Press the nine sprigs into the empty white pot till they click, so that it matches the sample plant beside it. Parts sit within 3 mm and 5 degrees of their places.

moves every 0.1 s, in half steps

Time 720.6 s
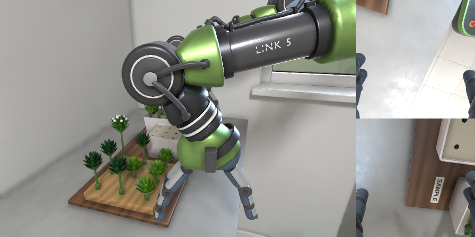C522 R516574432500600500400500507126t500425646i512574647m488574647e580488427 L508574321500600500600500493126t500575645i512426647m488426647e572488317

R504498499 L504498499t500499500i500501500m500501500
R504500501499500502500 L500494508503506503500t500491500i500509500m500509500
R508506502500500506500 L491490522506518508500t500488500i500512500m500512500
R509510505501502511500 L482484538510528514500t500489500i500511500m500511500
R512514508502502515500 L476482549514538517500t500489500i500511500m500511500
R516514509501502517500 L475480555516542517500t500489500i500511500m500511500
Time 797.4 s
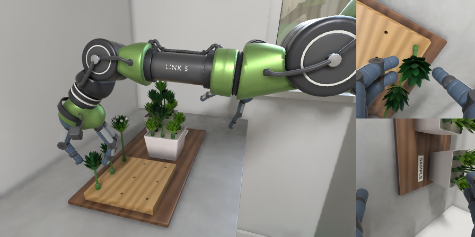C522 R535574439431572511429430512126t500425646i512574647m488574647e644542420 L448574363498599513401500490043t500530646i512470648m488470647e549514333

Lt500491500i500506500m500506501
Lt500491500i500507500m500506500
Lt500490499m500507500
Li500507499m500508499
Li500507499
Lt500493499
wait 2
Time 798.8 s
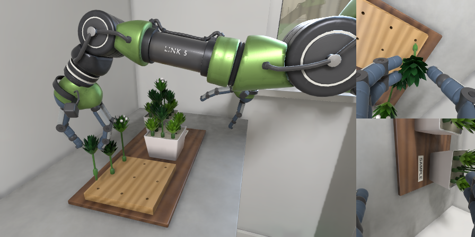C522 R535574439431572511429430512126t500425646i512574647m488574647e644542420 L447560363498599514401499490034t500524648i512473649m488474649e549514333

L526358531501504498500
L548386563501512498500
L567418590501520498500
L581446611500524500500
L589460619500526500500
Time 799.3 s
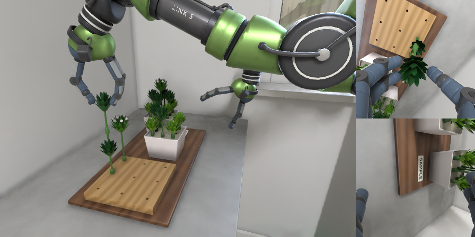C522 R535574439431572511429430512126t500425646i512574647m488574647e644542420 L456539375499599514400500498034t500524648i512473649m488474649e550513339

L591464624500526500500
L591466624501528498500
L591468624501526498500
L591468624501526498500
L591468624500526500500
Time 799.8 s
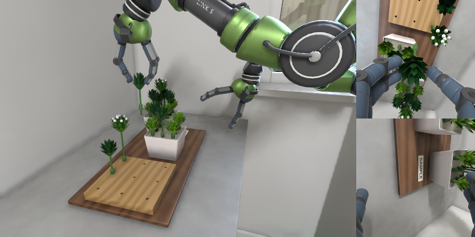C522 R535574439431572511429430512126t500425646i512574647m488574647e644542420 L473533399502599513401500515034t500524648i512473649m488474649e557515349

L592470623500526500500
L585492616502526501500
L577522603503522499500
L555570572501516498500
L534606540
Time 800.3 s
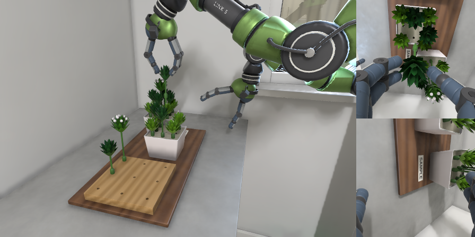C522 R535574439431572511429430512126t500425646i512574647m488574647e644542420 L489534421504599513405500531034t500524648i512474649m488474649e563515358

L514616515
L506604502
L503570499
hold
hold
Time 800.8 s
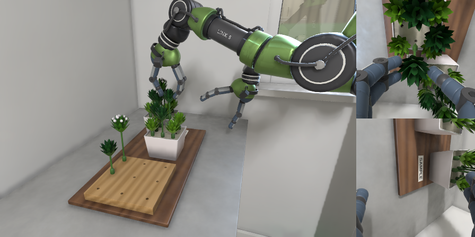C522 R535574439431572511429430512126t500425646i512574647m488574647e644542420 L491552423505599513405501533035t500525648i512473649m488473649e567519356

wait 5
L503498497
hold
hold
L501498496
hold
hold
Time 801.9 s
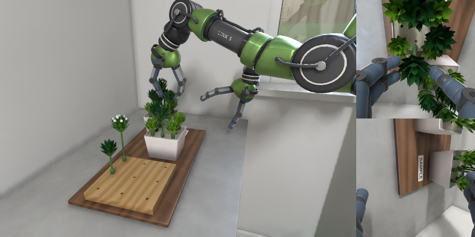C522 R535574439431572511429430512126t500425646i512574647m488574647e644542420 L491552423505599513405500532038t500527648i512472649m488472649e568520356

L499508496
L499520496
L499528496
L499530497
L501530498
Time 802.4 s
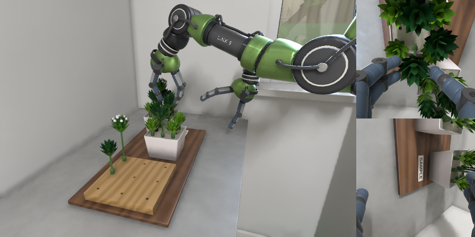C522 R535574439431572511429430512126t500425646i512574647m488574647e644542420 L490556423505599513405501532038t500527648i512472649m488472649e568520355

L501528498
L503520497
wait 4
Lt500496499i500504499m500504499
Lt500501500i500501500m500501500
Lt500501500i500498500m500498500
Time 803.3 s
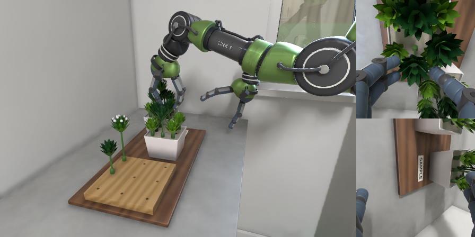C522 R535574439431572511429430512126t500425646i512574647m488574647e644542420 L490560423505599513405500532040t500529649i512471649m488472649e569521355

Lt500502500i500497500m500497500
Lt500503500i500496500m500496500
Lt500508498i500494499m500494499
Li500495498m500495498
Lt500503498i500499498m500499498
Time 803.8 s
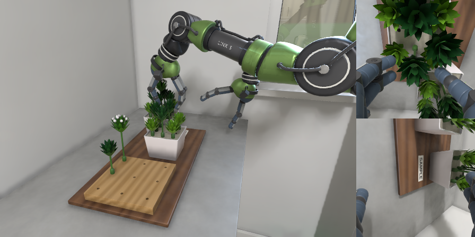C522 R535574439431572511429430512126t500425646i512574647m488574647e644542420 L490560423505599513405500532053t500536647i512465648m488466648e569521355

Lt500499499i500502499
Lt500498499m500502499
L503484499i500502499
L503458499t500499499
L521444494
L551450482
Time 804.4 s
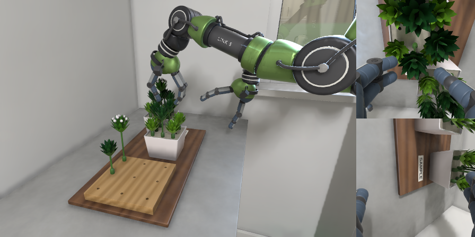C522 R535574439431572511429430512126t500425646i512574647m488574647e644542420 L490555423505599513405500532049t500533645i512468646m488468646e568520355

L565472478
L553490483
L531506489
L513516493500500500500
L506526495
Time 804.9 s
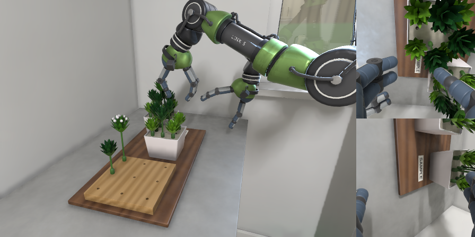C522 R535574439431572511429430512126t500425646i512574647m488574647e644542420 L499553420505599513405500532049t500533645i512468646m488468646e574525352

L503532497
L506540495
L508550494t500501501
L509552492
L509552492t500502502
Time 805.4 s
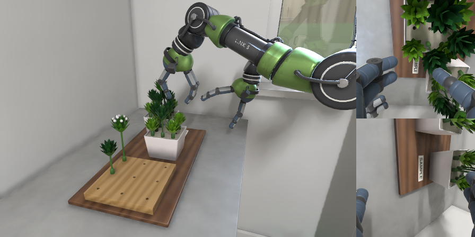C522 R536574439431571512430430512126t500425646i512574647m488574647e644542420 L499554420500599515405495532047t500532644i512468646m488468646e575527351

Lt500502503
hold
Lt500502504
hold
Lt500503504
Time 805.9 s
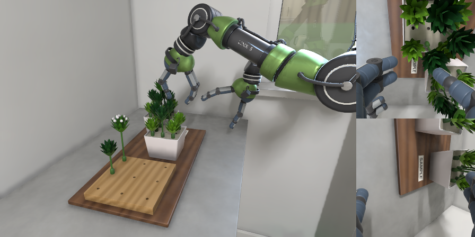C522 R536574439431571512430430512126t500425646i512574647m488574647e644542420 L499554420498599516406493532047t500532644i512468646m488468646e576527350

L506532495
L501502498
L486482490494498486500t500503503
L466472475496496486500
L441472448497492491500
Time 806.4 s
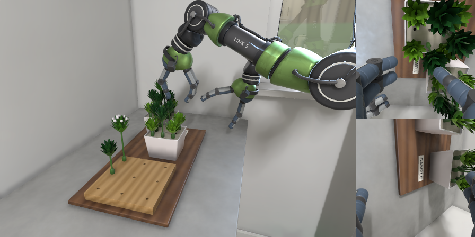C522 R535574439431572511429430512126t500425646i512574647m488574647e644543420 L497553419502599514405498532050t500535648i512468646m488468646e574526351

L419480425499486496500t500500499
L406494406501484498500t500498498
L396506397500482500500t500498498
L390510395500482500500
L388514394500482500500
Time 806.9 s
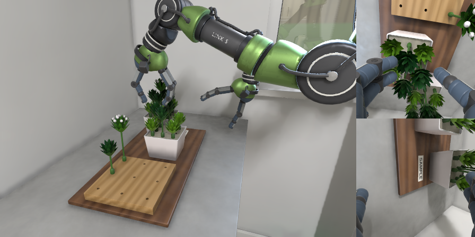C522 R535574439431572511429430512126t500425646i512574647m488574647e644542420 L479552403503599514402500522049t500533646i512468646m488468646e564522347

L388514394500482500500
L389514392499480502500
L398516402499482502500
L415524415499484502500
L436534436499488502500
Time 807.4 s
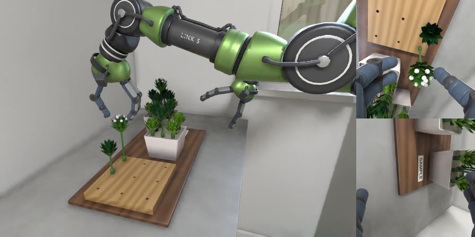C522 R535574439431572511429430512126t500425646i512574647m488574647e644542420 L458555384502599514401501510048t500533646i512468646m488468646e553515341

L459548458
L478546476
L493532489
hold
hold
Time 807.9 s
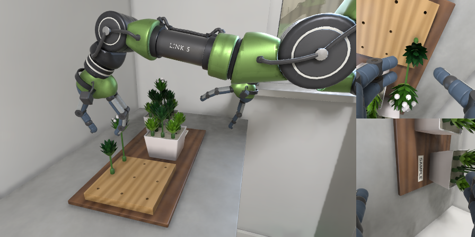C522 R535574439431572511429430512126t500425646i512574647m488574647e644542420 L452562379501599514400500507048t500533646i512468646m488468646e550513339

hold
L503500499
hold
L501514498t500501499i500499500m500499500
L501542498
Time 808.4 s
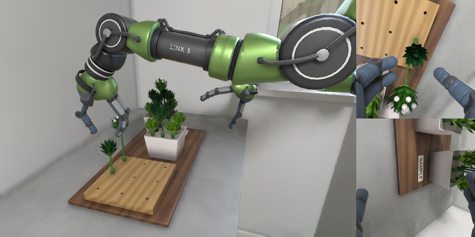C522 R535574439431572511429430512126t500425646i512574647m488574647e644542420 L452564379501599514400500507049t500534645i512468646m488467646e550513339

L503560499t500501500
L503566499
L503550499
L503530499
hold
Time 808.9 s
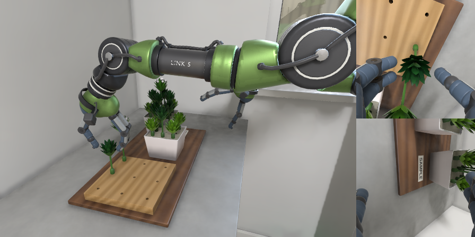C522 R535574439431572511429430512126t500425646i512574647m488574647e644542420 L452574379501599514400500507050t500534646i512467646m488467646e550513339

hold
hold
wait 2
Lt500490500i500506500m500507500
Lt500493501i500504502m500504502
Lt500493501i500504502m500504502
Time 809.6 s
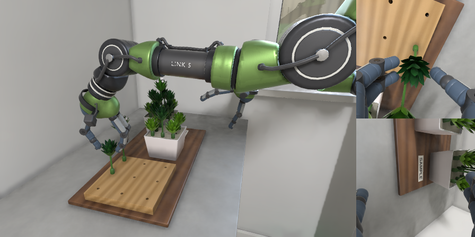C522 R535574439431572511429430512126t500425646i512574647m488574647e644542420 L452574379501599514400500507041t500528646i512470647m488470648e550513339

Lt500493500i500505501m500504501
Lt500493501i500507500m500505501
Lt500492500i500507499m500506500
Lt500491500
hold
hold
Li500507499
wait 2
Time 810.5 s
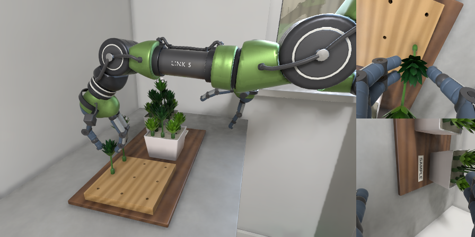C522 R535574439431572511429430512126t500425646i512574647m488574647e644542420 L452574379501599514400500507035t500524648i512472649m488472649e550513339

L503466499
L503430499
L502388501
L504366501
L511356505
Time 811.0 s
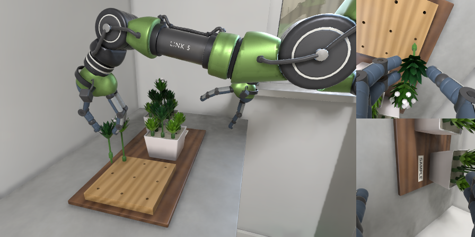C522 R535574439431572511429430512126t500425646i512574647m488574647e644542420 L452558379500599514400499507034t500523648i512473649m488472649e550513339

L522358515
L550380536501504498500
L577404557501510498500
L601430573501512498500
L611442580500514500500
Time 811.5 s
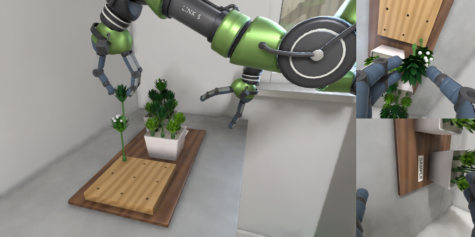C522 R535574439431572511429430512126t500425646i512574647m488574647e644542420 L464538388501599514401500511033t500523648i512473649m488472649e552514343

L616450584500514500500
L616452586501514498500
L616454586501514498500
L614460585501512498500
L607486579500512500500
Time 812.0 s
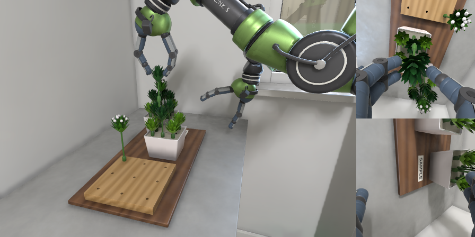C522 R535574439431572511429430512126t500425646i512574647m488574647e644542420 L488529406502599514402500521033t500523648i512473649m488472649e563519352

L596520569500510500500
L569568548
L538602526501504498500
L516612509501502498500
L506598500
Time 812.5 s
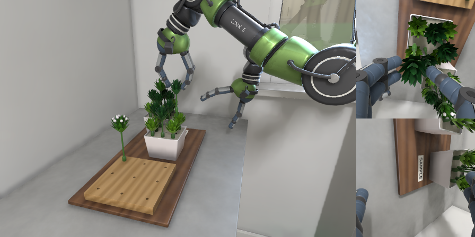C522 R535574439431572511429430512126t500425646i512574647m488574647e644542420 L496543413504599513403500524033t500523648i512473649m488472649e571524351

L503564497
L503534497
hold
hold
hold
hold
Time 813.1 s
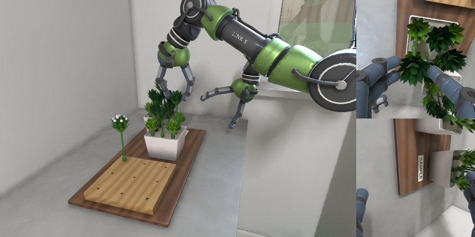C522 R535574439431572511429430512126t500425646i512574647m488574647e644542420 L496550413504599514403500524036t500525649i512472649m488471649e573527349

L499514497
L494530498
L494542498
L497542497
L501538498
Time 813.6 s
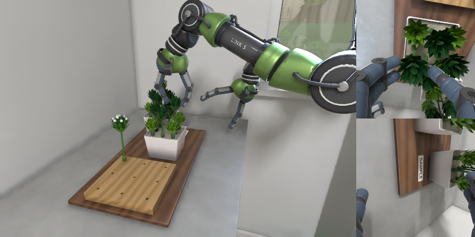C522 R535574439431572511429430512126t500425646i512574647m488574647e644542420 L495555413504599514403500524037t500525649i512471649m488471649e574527349

L503536497
L503524499
L503514499
hold
hold
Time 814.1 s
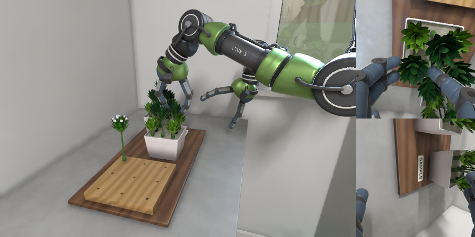C522 R535574439431572511429430512126t500425646i512574647m488574647e644542420 L495560413504599514403500524037t500525649i512471649m488471649e575528348

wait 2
Lt500494499i500506499m500504499
Lt500498500i500502500m500501500
Lt500501500i500499500m500499500
Lt500502500i500498500m500498500
Lt500503500i500497500m500497500
Lt500504499i500496499m500496499
Lt500512497i500491498m500492498
Lt500511496i500495498m500496498
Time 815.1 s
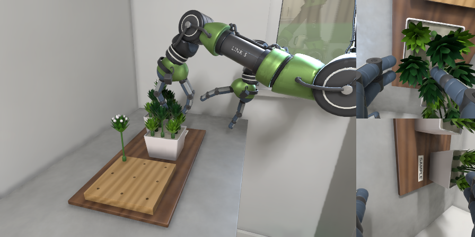C522 R535574439431572511429430512126t500425646i512574647m488574647e644542420 L496560413504599514403500524051t500532647i512464648m488464648e575528348

Lt500510496i500501499m500501499
Li500504499m500504499
Lt500503498i500504499
Lt500502499
Lt500501500
Lt500500501i500501500m500501500
hold
Lt500500502
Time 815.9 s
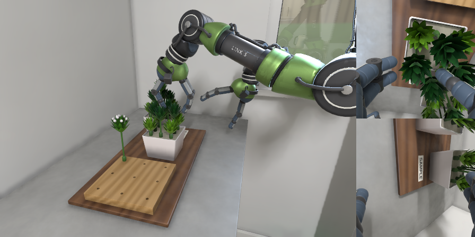C522 R535574439431572511429430512126t500425646i512574647m488574647e644542420 L495560413503599514403500524051t500535644i512468646m488468647e575528348

Lt500500502
Lt500499502
L503496497
L503472497
L509448497t500499500
L538444491
L567458485
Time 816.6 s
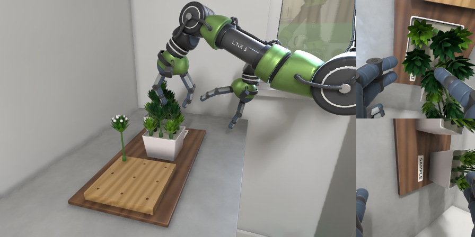C522 R535574439431572511429430512126t500425646i512574647m488574647e644542420 L496554412503599514403500524049t500534646i512468646m488468647e574528348

L565482485
L543498488
L521512494
L507522498
L505530497
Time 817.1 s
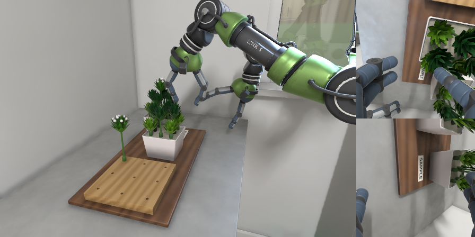C522 R535574439431572511429430512126t500425646i512574647m488574647e644542420 L505553411503599514403500524048t500533646i512468646m488468647e580531346

L507536498
L509546497t500501500
L509554497
L508554496
hold
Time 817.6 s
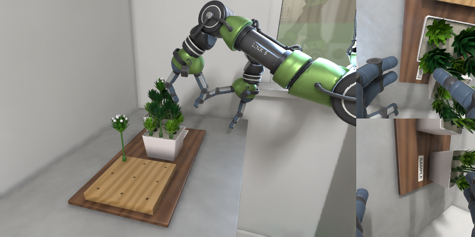C522 R536573439431571512430430512126t500425646i512574647m488574647e644542420 L505554411498599516403495524048t500532643i512468646m488468647e582532345

Lt500502503
hold
Lt500502504
hold
L506544495t500502504
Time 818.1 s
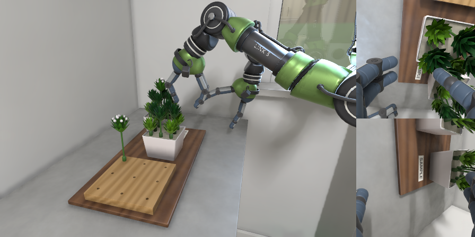C522 R536574439431571512430430512126t500425646i512574647m488574647e644542420 L505555411497599516403493524048t500532644i512468646m488468647e582533344

L501518496t500502504
L493490496t500502504
L471474491
L445468483497498489500
L411470468498496493500
